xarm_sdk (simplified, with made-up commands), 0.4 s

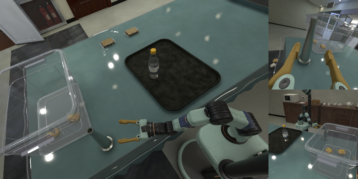R 259 507 152, 37 93 0, 93 -37 1, 75. Camera 21 449 756, 58 -11 -81, -38 -91 -14
arm.set_servo_cartesian([259.3, 507.0, 152.5, 96.3, -89.6, 151.9])
arm.set_gripper_position(641)

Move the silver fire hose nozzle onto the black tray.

arm.set_servo_cartesian([263.5, 557.1, 150.7, 100.9, -89.6, 149.1])
